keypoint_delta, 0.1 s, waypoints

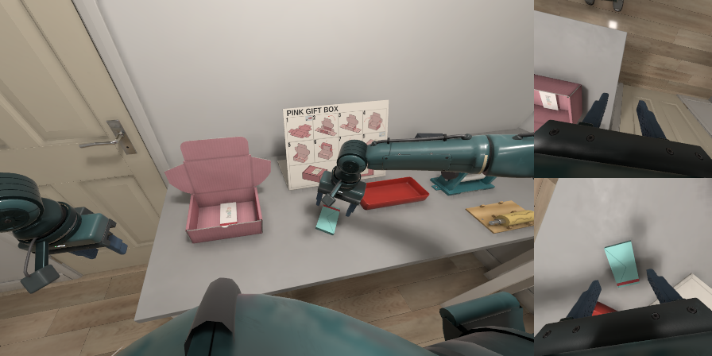R 204 471 377, 5 99 11, -89 -1 45, 80. L -347 401 200, -2 98 17, -99 1 -16, 50. Base. Head -11 43. Camera 554, 0 68 73, 100 0 0

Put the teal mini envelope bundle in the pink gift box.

R502553508502499502500500499 L501500500498500501498501501 B499500500 E501499
